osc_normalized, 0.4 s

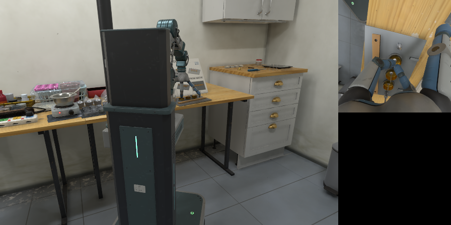R 553 -17 48, 0 0 -100, 98 20 0, 0, tips 0 -9 157, 121 0 141, 0 9 157, -118 0 143. Base. Camera -870 -289 391, 92 24 -31, 24 -97 -2

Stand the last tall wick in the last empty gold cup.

[0.000, 0.000, 0.000, 0.000, 0.000, 0.000, 0.88, 0.000, -0.037, 0.005, 0.000, 0.000, 0.000, 0.000, 0.042, 0.005, 0.000, 0.000, 0.000, 0.000, 0.000, 0.000]
